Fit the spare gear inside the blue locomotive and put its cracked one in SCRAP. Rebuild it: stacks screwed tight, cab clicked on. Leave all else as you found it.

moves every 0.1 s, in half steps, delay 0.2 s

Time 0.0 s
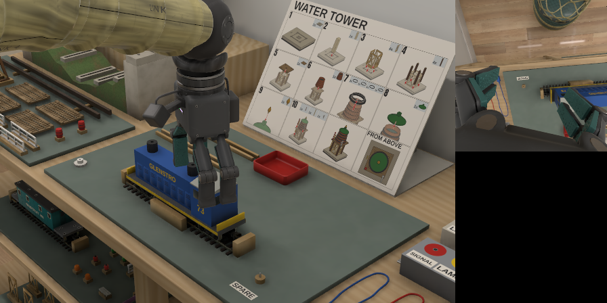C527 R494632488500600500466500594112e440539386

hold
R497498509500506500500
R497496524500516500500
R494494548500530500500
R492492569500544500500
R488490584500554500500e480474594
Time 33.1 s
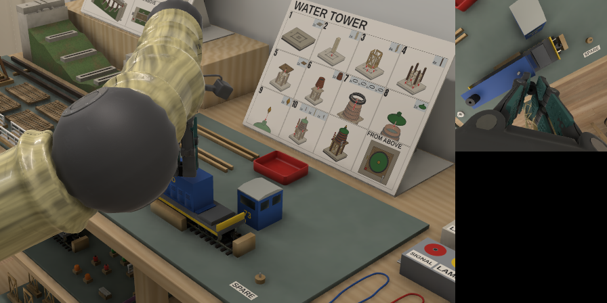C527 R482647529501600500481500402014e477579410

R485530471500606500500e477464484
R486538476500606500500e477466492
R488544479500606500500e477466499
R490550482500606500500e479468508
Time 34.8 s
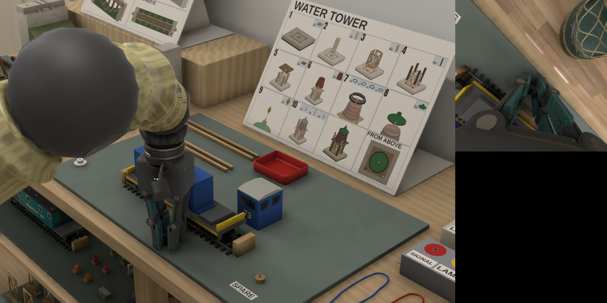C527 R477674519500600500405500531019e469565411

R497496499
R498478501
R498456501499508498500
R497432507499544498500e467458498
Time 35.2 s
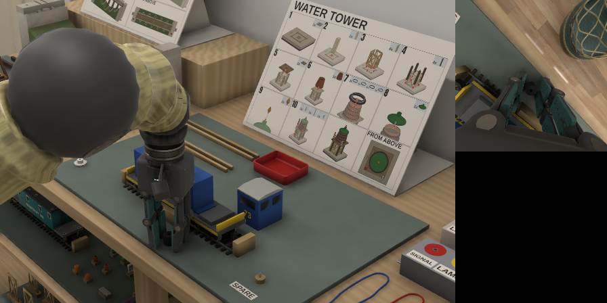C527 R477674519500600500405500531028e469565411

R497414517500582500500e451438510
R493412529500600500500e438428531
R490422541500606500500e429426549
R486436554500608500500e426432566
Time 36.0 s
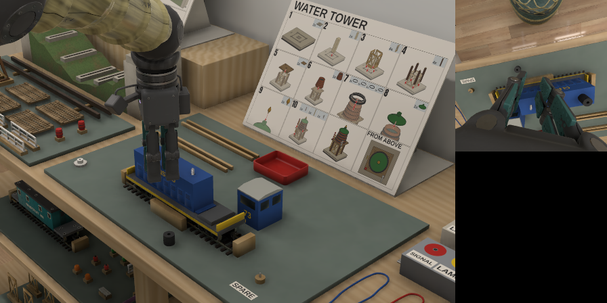C527 R474646531500600500487500599028e446541424

R485484569499608498500e420472599
R484494565500608500500e421482596
R485502559502608499500e420488592
R489508547502608499500e420492585
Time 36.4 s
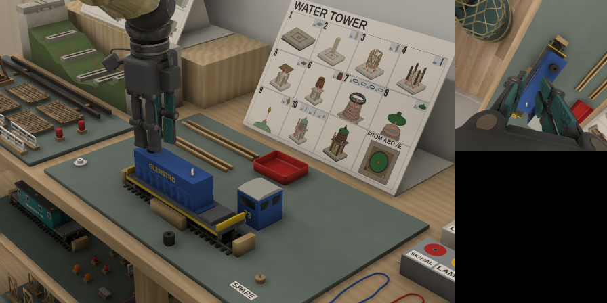C527 R471641547500600499563500578028e429533445

R491512536502602499500e426498576
R495512521502584499500e451502551
R500510510502562499500e485502520
R501508502500536500500e502502503
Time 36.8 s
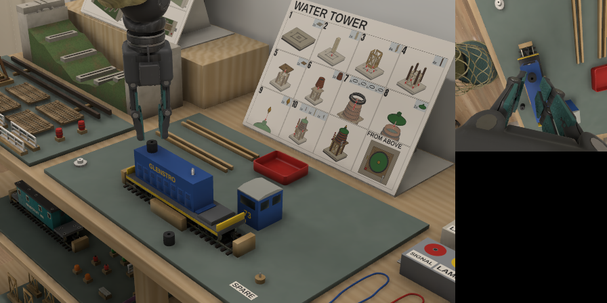C527 R468643557500600500600500509028e413532464

R500506500500516500500e501502502
R498502501500506500500
hold
hold
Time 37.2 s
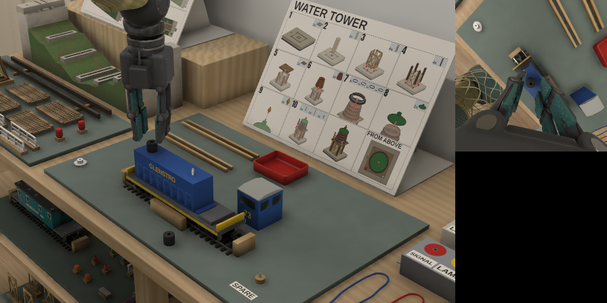C527 R468645559500600500597500477028e411532467

hold
R499514498500498500500
R499526498
R501530497500498500500e517508500
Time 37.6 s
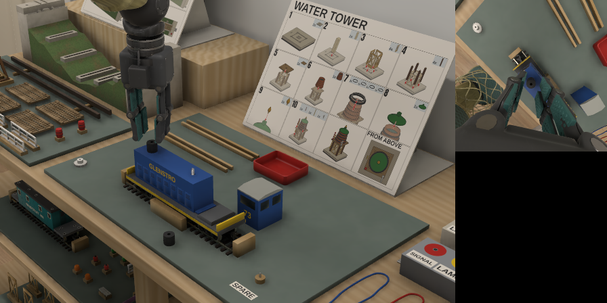C527 R468645559500600500597500477028e410532467

R501526497e523508494
R501514497500498500500e515504494
R500504500e506500498
hold
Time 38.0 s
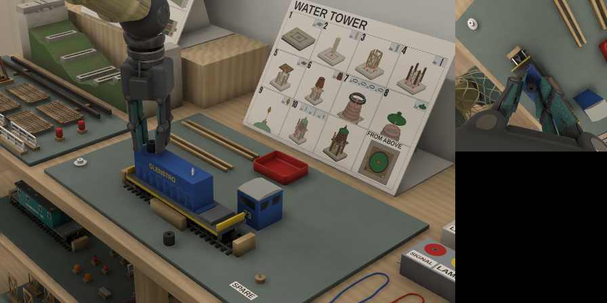C527 R468650558500600500598500478028e414534468

hold
R500500500500500500472
hold
hold
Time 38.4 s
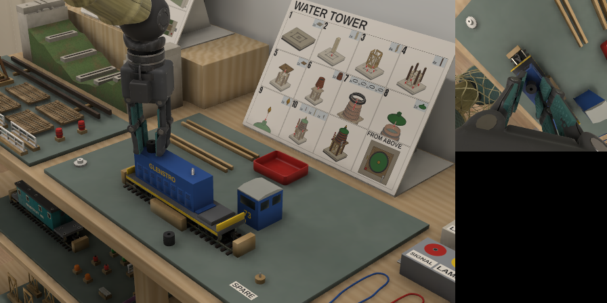C527 R468651558500600500598500479028e414534468

hold
R499500498500492500500
R499500498500456500500
R499500498500416500500e561512458
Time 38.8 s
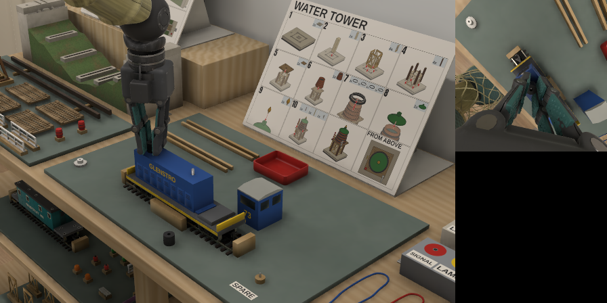C527 R468651558500600500598500479015e414534468

R499500498500394500500
R499500498498390501500e579526450
R499500498498392501500
R500500500499392503500e577536456
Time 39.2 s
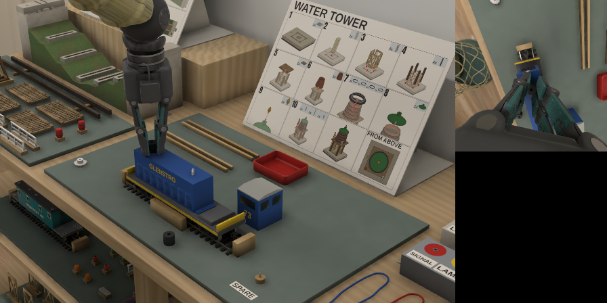C527 R468651558501600500595499530014e424536461

R499500498499390503500e578540458
R499500498499390503500e575544460
R499500498499392503500e569546466
R499500498498392501500e566550469
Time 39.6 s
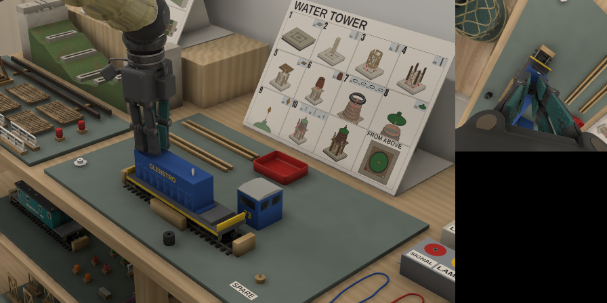C527 R468651558501600500543500590014e440543452

R499500498498392501500
R499500498498392501500e557552477
R499500498498392501500
R499500498497392502500e550554485
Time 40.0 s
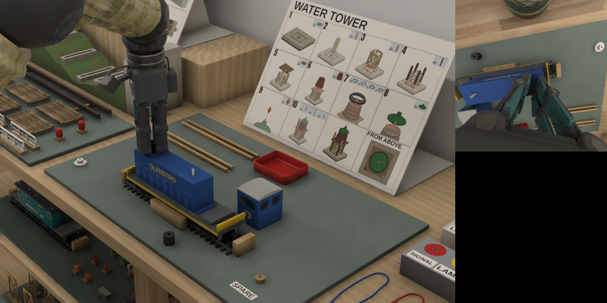C527 R468651558501600500465500594014e453553445

R499500498497392502500
R499500498498392501500e541552489
R499500498498392501500
R499500498498392501500e536550492
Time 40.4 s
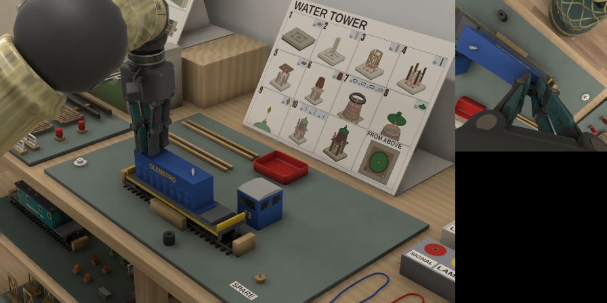C527 R468651558500600500408500539014e464563441

R499500498498392501500e534550493
R499500498498392501500e531548496
R499500498497392499500e528546498
R499500498497392499500
